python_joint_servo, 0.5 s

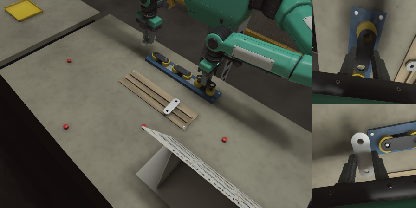R joints 112 42 -118 140 -90 70 94, 363 -160 101, 1 -1 -100, 0 100 -1, 29. L joints 88 51 -98 139 -97 84 -2, 369 182 76, -1 -1 -100, 100 -1 -1, 29. Torso joints 623. Base. Camera 987 446 742, -45 -40 -80, -68 73 2
right.servo_j([1.957, 0.735, -2.062, 2.444, -1.571, 1.222, 1.641])
right.gripper.move(0.029)
left.servo_j([1.544, 0.896, -1.712, 2.427, -1.699, 1.472, -0.038])
left.gripper.move(0.029)
torso.move(0.623)
base.move(0.000, 0.000, 0.000)

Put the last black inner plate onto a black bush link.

right.gripper.move(0.018)
left.servo_j([1.501, 0.892, -1.739, 2.420, -1.762, 1.452, -0.034])
left.gripper.move(0.019)
